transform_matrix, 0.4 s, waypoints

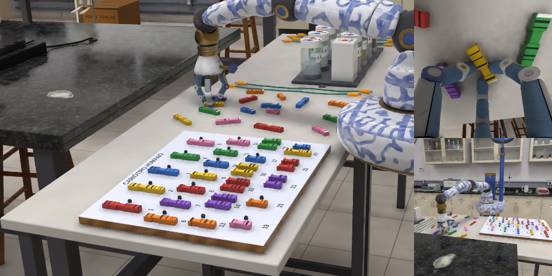R 677 -202 864, 0 -1 -100, 70 72 -1, 20, tips 0 -19 146, 16 9 145, -16 8 145. Base. Camera -128 1631 1506, 38 -85 -35, -92 -39 -5
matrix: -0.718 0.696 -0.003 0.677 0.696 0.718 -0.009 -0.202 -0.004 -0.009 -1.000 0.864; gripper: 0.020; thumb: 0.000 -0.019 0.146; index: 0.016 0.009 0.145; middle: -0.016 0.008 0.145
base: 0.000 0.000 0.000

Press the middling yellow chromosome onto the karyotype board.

matrix: -0.718 0.696 -0.003 0.677 0.696 0.718 -0.008 -0.202 -0.003 -0.008 -1.000 0.864; gripper: 0.005; thumb: 0.000 -0.017 0.145; index: 0.013 0.007 0.144; middle: -0.013 0.008 0.144
